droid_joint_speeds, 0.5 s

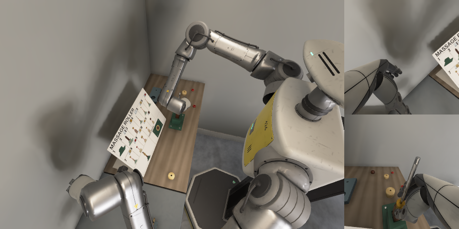R joints 97 32 -126 99 -92 80 27, 510 -223 149, 33 -15 -93, -43 -90 0, 32, tips 15 27 134, 26 74 135, 7 75 135, -11 43 71. L joints 23 53 -2 127 47 -98 36, 582 399 339, 0 0 -100, -100 0 0, 104, tips 9 10 133, 25 -112 135, 7 -113 135, -11 -113 131. Torso joints 841. Base. Camera 304 431 982, 21 -56 -80, -92 -40 4

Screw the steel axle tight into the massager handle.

[0.02, 0.16, -0.07, 0.60, -1.11, -0.08, -0.41, 0.69, 0.000, 0.000, 0.000, 0.000, 0.000, 0.000, 0.000, 0.000, 0.000, 0.000, 0.000, 0.000, -0.01, 0.00, 0.00, -0.01, -0.01, 0.01, -0.01, 0.00, 0.000, 0.000, 0.000, 0.000, 0.000, 0.000, 0.000, 0.000, 0.000, 0.000, 0.000, 0.000, 0.003, 0.000, 0.000, 0.000]
